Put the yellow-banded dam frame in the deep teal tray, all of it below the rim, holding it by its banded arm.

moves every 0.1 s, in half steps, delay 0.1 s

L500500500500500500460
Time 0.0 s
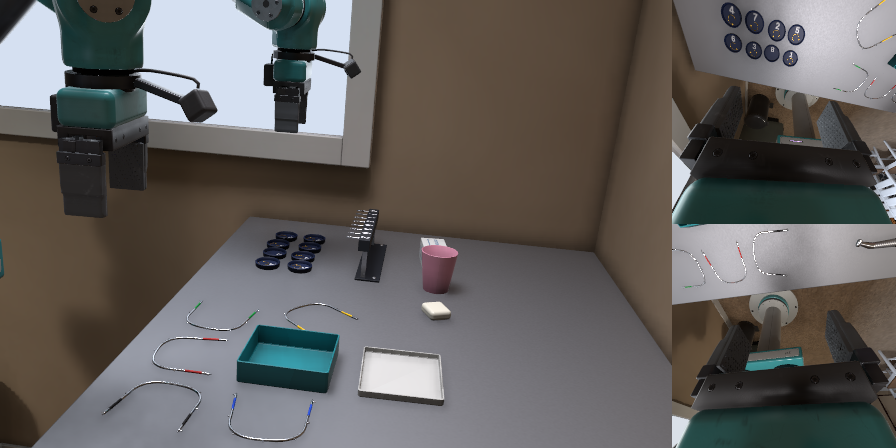C517 R444548413499600500492500400094 L483545539501600500492500400094

L505508493500502500460
L510518481500508500460
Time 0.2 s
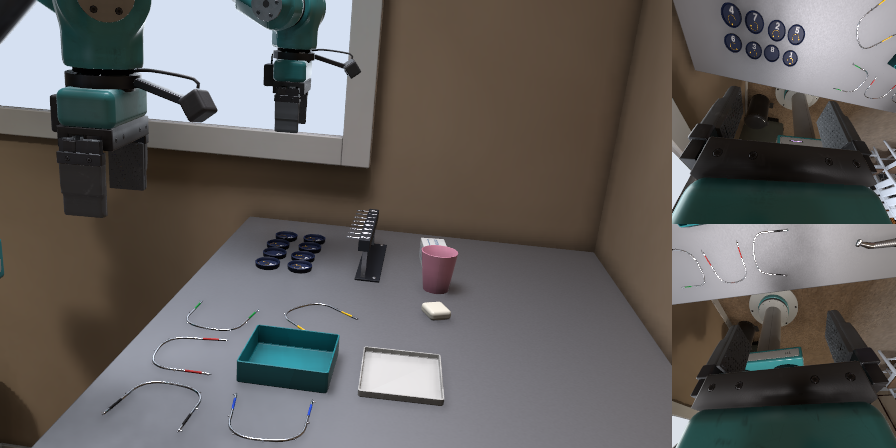C517 R444548413499600500492500400094 L483546538501600500491500400084

L519534463500514500460
L527550448500520500460
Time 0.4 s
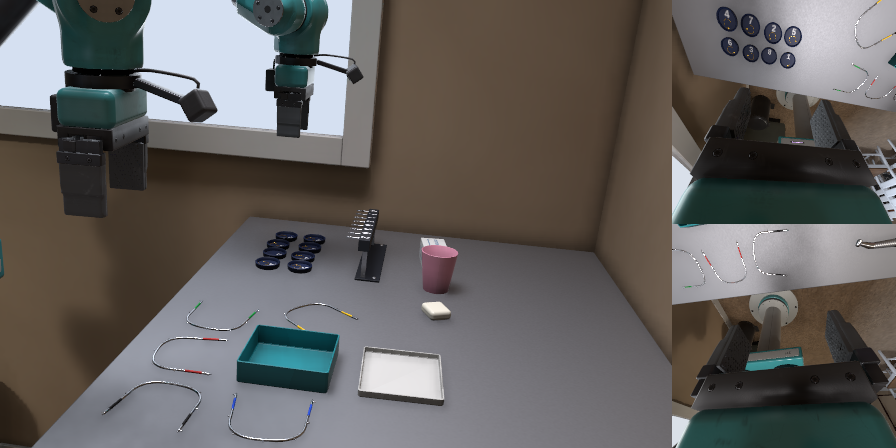C517 R444548413499600500492500400094 L485549535501600500486500401066

L533560437500524500460
L537564432500524500467
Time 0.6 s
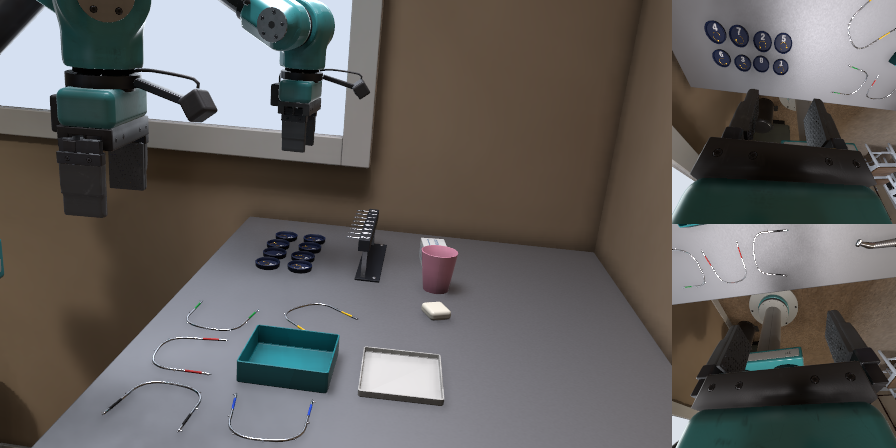C517 R444548413499600500492500400094 L490558526500600500475500403044

L537568429500526500500
L535568431500526500500
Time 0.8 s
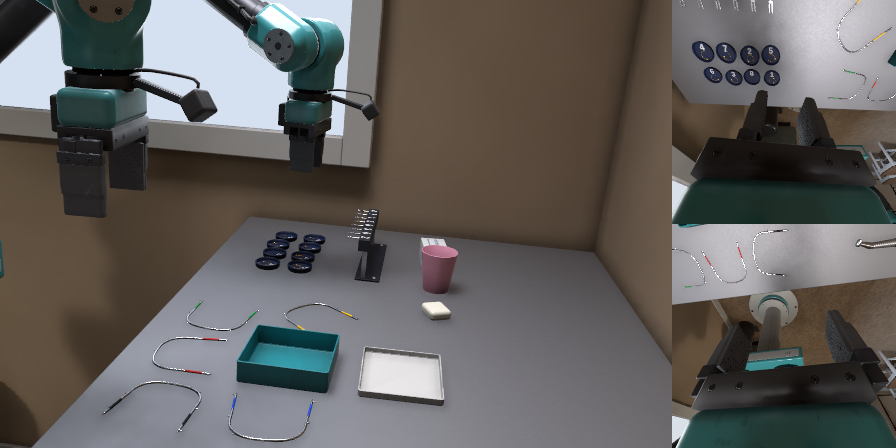C517 R444548413499600500492500400094 L494565518500600500465500406026

L537568429500526500500
L537566429500526500500
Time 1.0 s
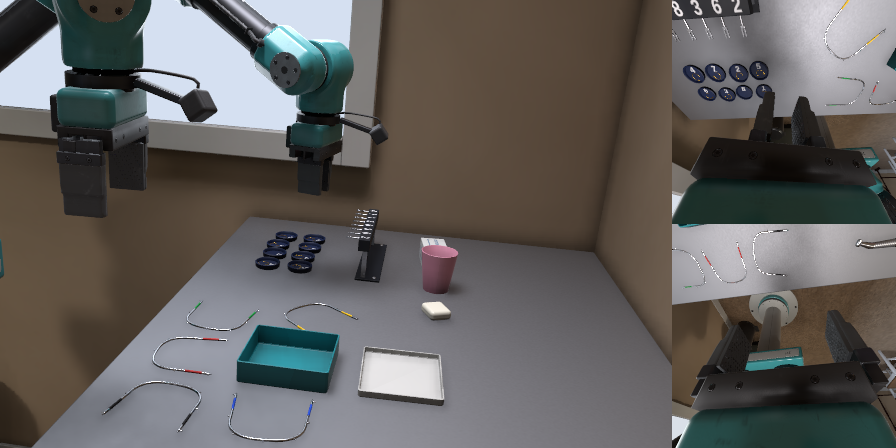C517 R444548413499600500492500400094 L497571512500600500459500409024

L537568429499528498500
L537568429499526498500
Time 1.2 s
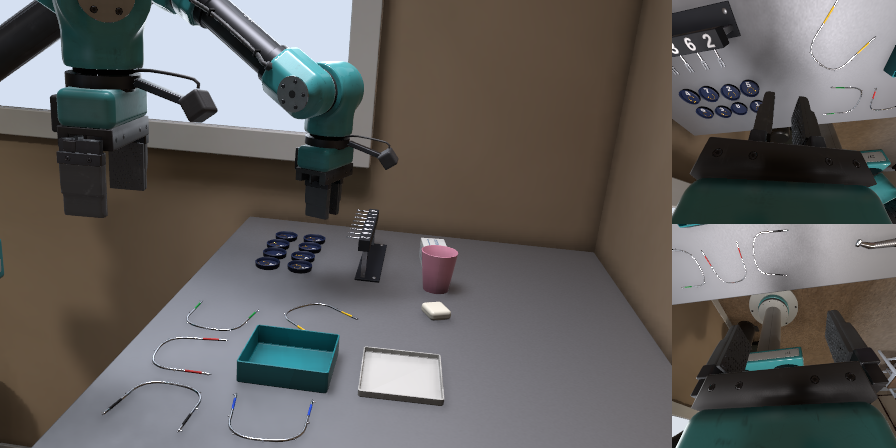C517 R444548413499600500492500400094 L501578504500600500449500414024

L537566432500526500500
L534562435500526500500
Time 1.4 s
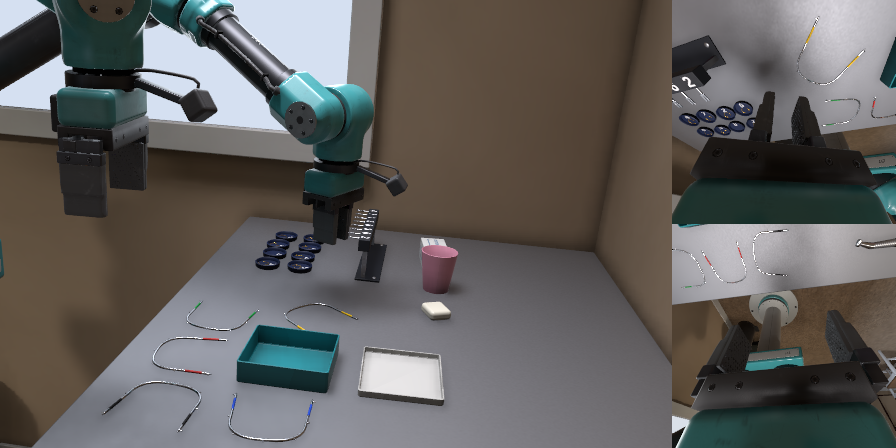C517 R444548413499600500492500400094 L505586496500600500441500420024

L529554444500520500500
L522540461500514500500
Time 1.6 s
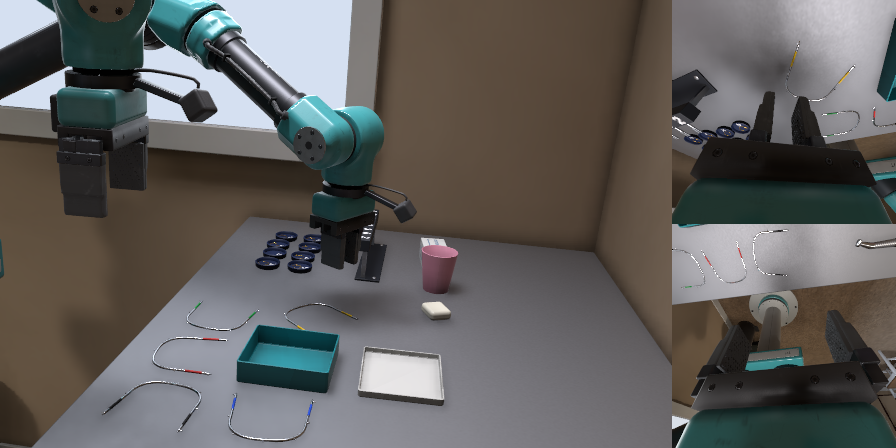C517 R444548413499600500492500400094 L508592490499600500434500425024

L515526474499510498500
L508512485
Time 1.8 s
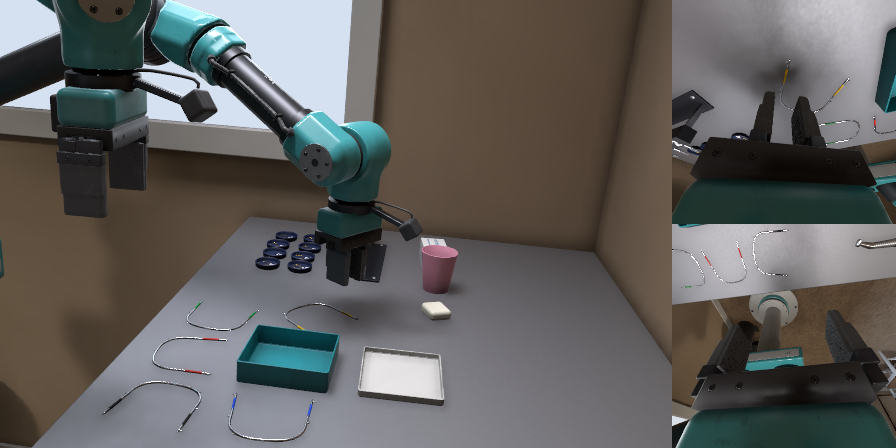C517 R444548413499600500492500400094 L510595487500600500431500427024

L503504495
hold
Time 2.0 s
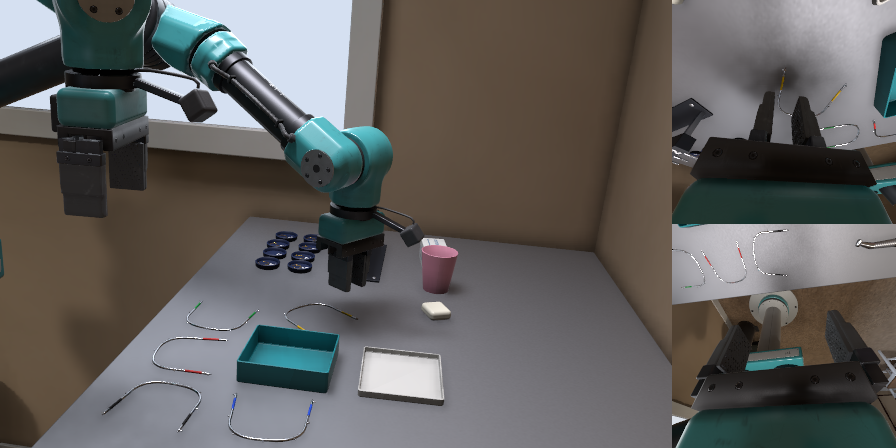C517 R444548413499600500492500400094 L510596486500600500431500428024

L500500500500502500500
hold
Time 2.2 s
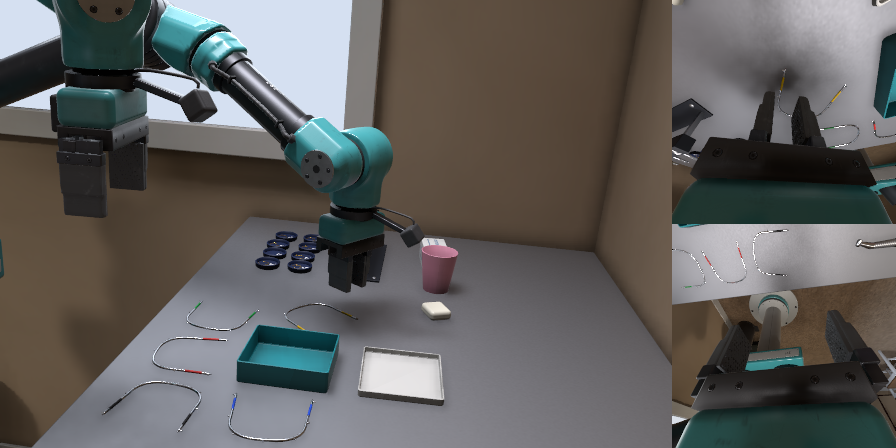C517 R444548413499600500492500400094 L510596486500600500430500428024

hold
L500512500
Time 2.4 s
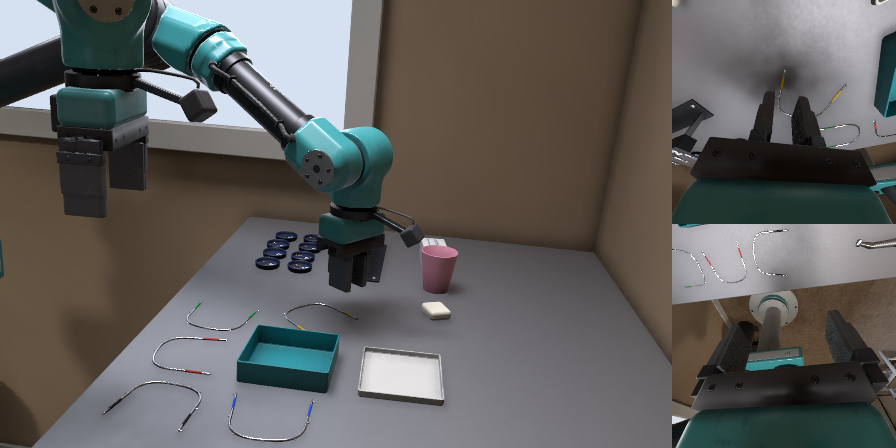C517 R444548413499600500492500400094 L510596486500600500430500428024

L500530503
L500546506
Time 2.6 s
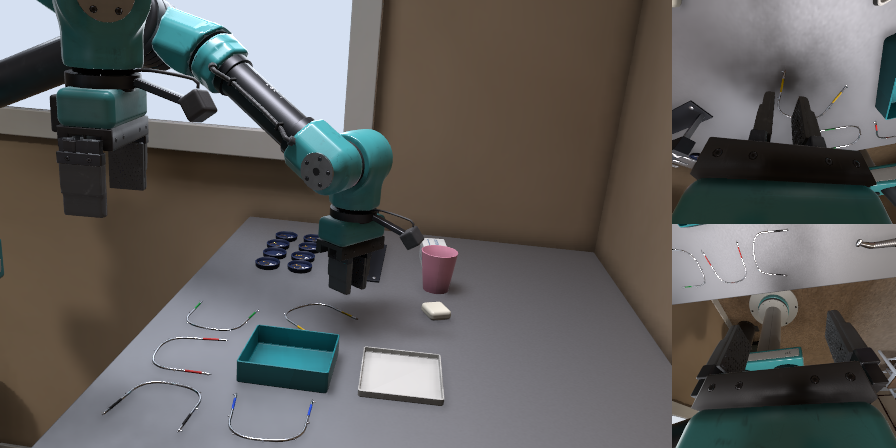C517 R444548413499600500492500400094 L510599486500600500430500428024

L500552506
L500544503
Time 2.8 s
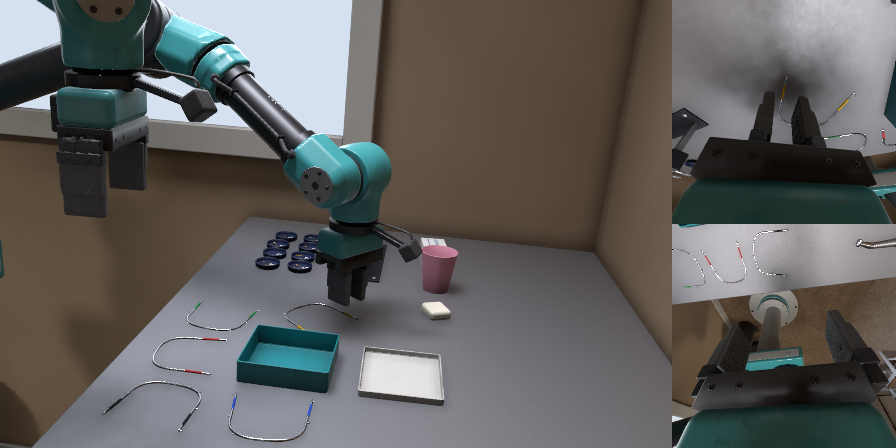C517 R444548413499600500492500400094 L510606487500600500430500428024

L501528502
L500516500
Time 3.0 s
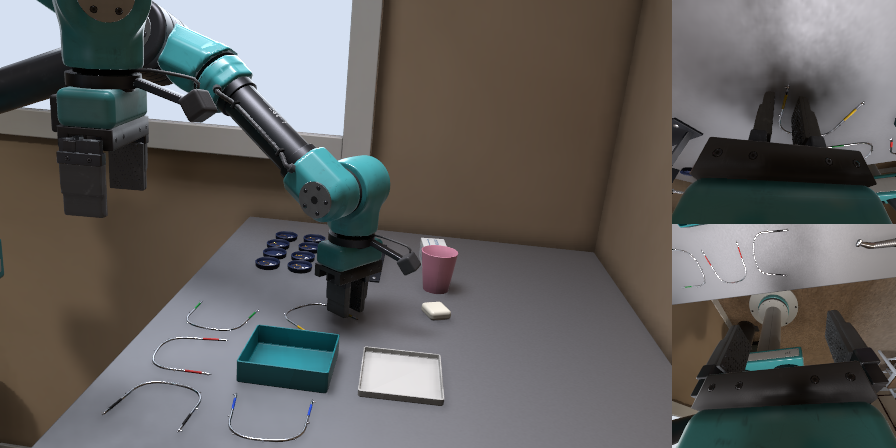C517 R444548413499600500492500400094 L510608487500600500430500428024

hold
hold
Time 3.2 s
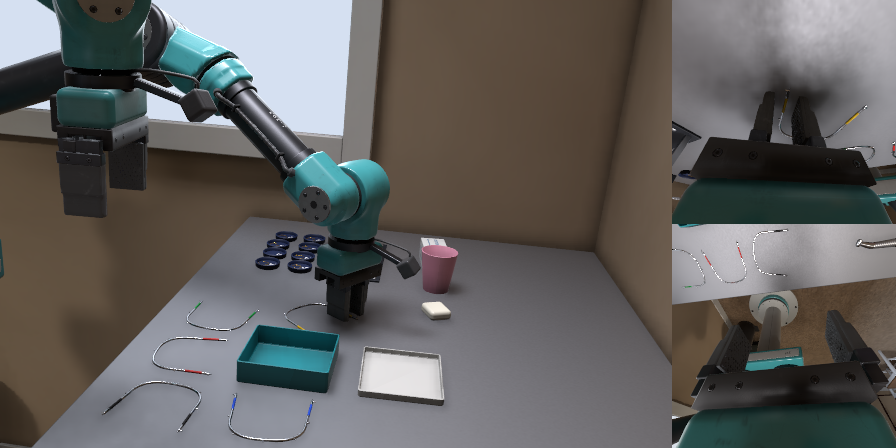C517 R444548413499600500492500400094 L510608487500600500430500428024

L500504500501500502476
hold
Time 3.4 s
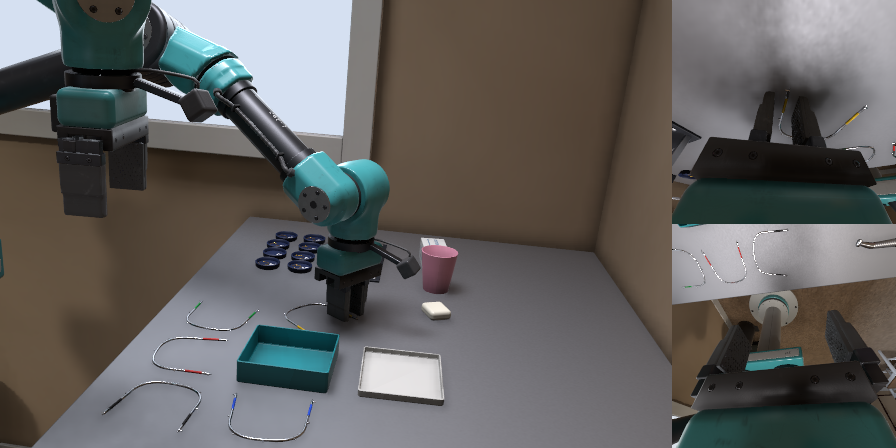C517 R444548413499600500492500400094 L511608487500600500430500428018

hold
hold
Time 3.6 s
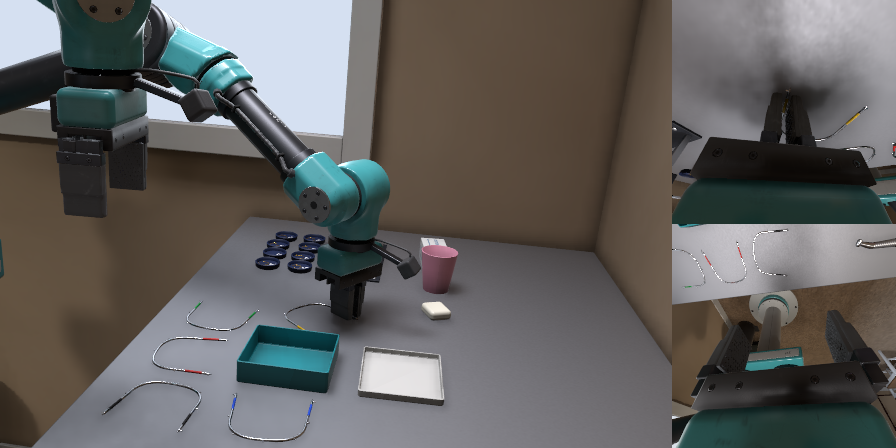C517 R444548413499600500492500400094 L510608487500600500430500428003

hold
hold
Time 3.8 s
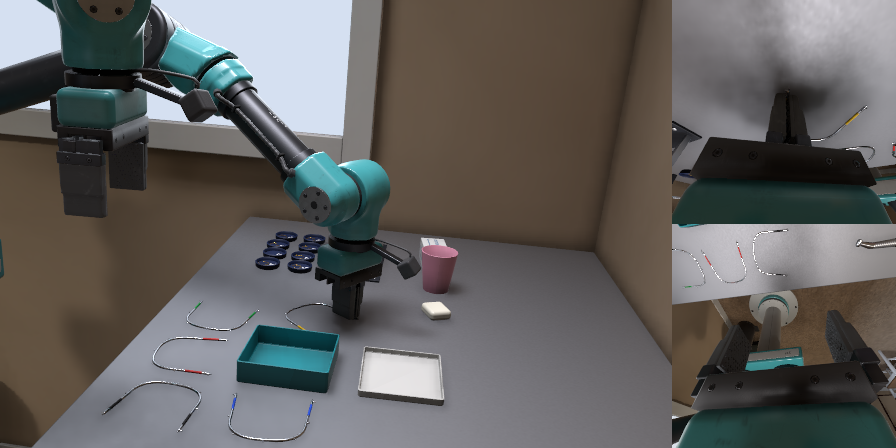C517 R444548413499600500492500400094 L510608487500600500430500428002

L498486501500502500500
L499466498500504500500
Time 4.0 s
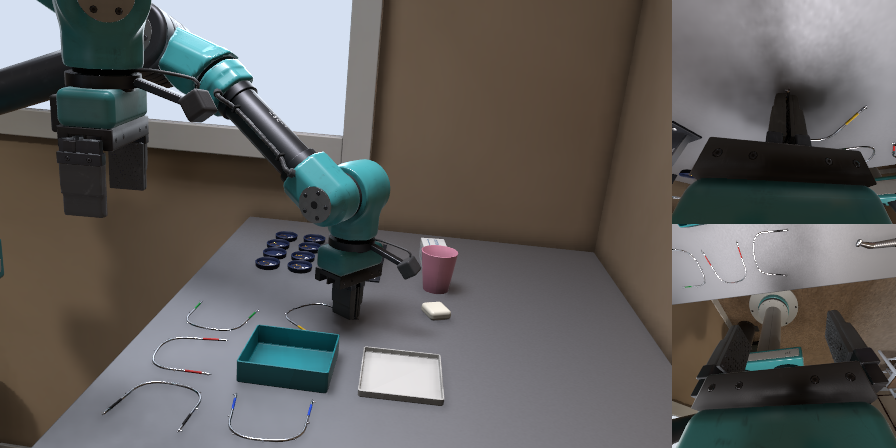C517 R444548413499600500492500400094 L510607487500600500430500429002

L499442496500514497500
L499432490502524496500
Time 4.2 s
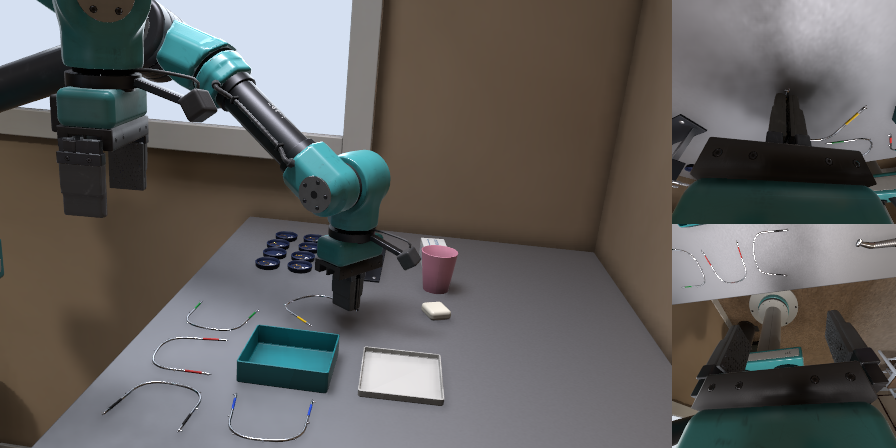C517 R444548413499600500492500400094 L510601486501600500427501432002

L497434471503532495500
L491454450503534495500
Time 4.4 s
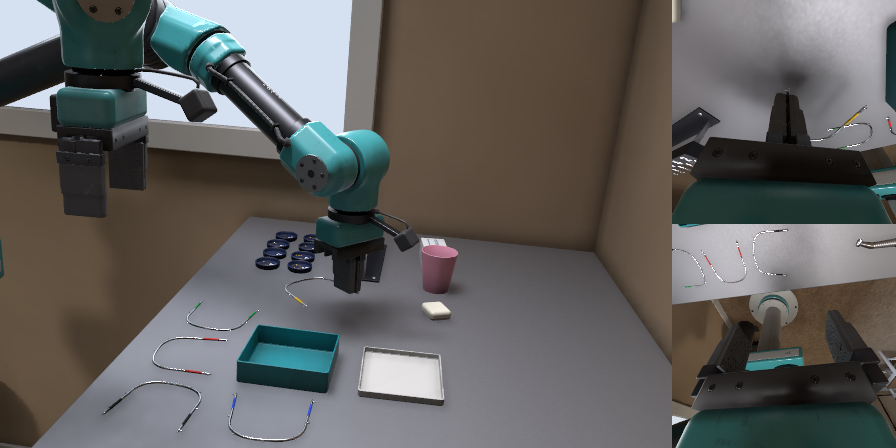C517 R444548413499600500492500400094 L510594484503600501419503441002

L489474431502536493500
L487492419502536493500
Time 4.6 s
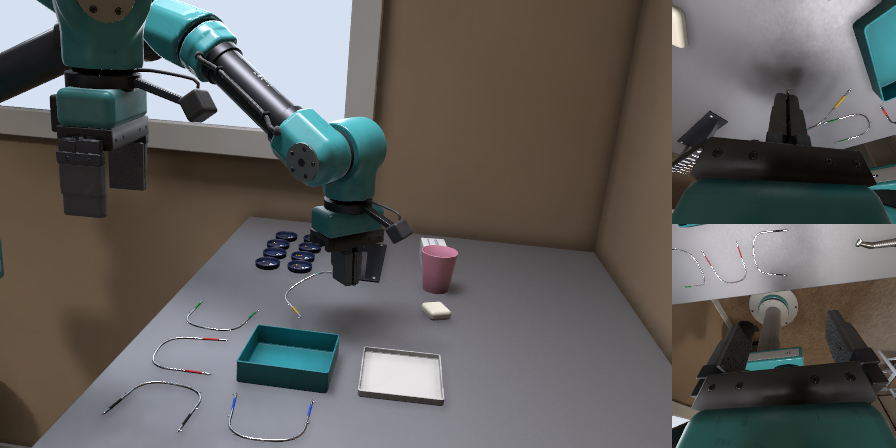C517 R444548413499600500492500400094 L509590477506600501412506453000

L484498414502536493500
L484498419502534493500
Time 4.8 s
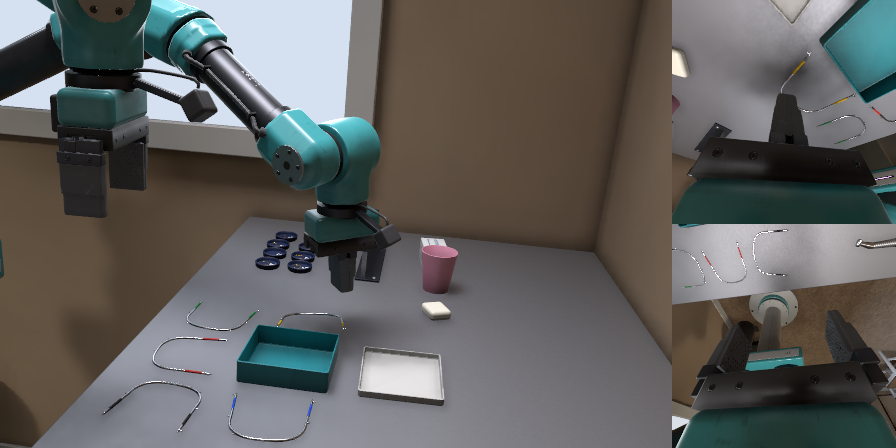C517 R444548413499600500492500400094 L507590467509600501407509466000

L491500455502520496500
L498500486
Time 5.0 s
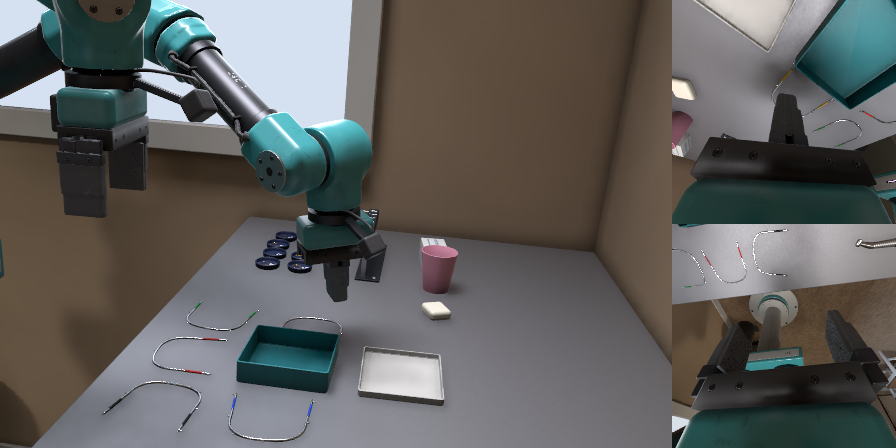C517 R444548413499600500492500400094 L505590461511599502404511474000

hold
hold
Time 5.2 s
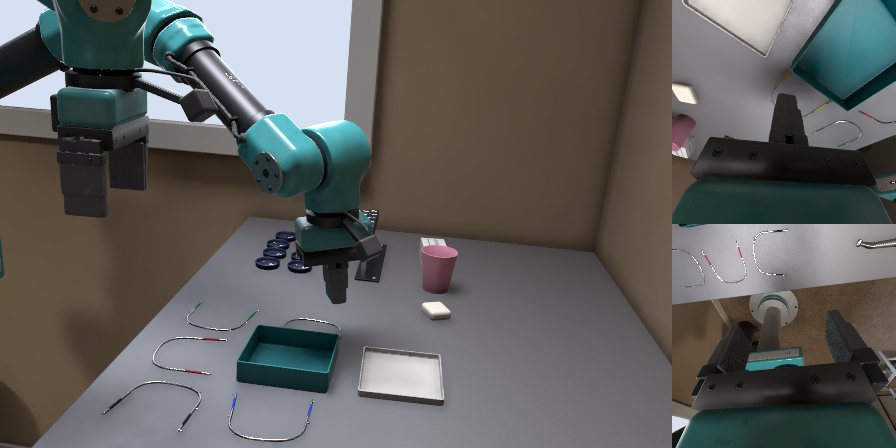C517 R444548413499600500492500400094 L506590461511599501404511474000

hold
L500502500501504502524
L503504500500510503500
